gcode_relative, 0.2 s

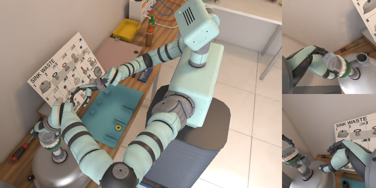R 464 223 1041, 3 89 -45, 100 -3 0, 48, tips 13 9 104, 18 70 105, 4 70 105. L 464 423 1075, 0 0 -100, -94 -34 0, 55, tips 13 -8 104, 20 -75 105, 5 -75 105. Base. Camera 30 681 1839, 19 -61 -77, -93 -37 6

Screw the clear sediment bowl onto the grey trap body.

T1 G91 G1 X0.9 Y34.5 Z0.0 A0.7 B0.0 C1.4 S48.7
T2 G91 G1 X0.0 Y0.0 Z0.0 A0.0 B0.0 C0.0 S40.0
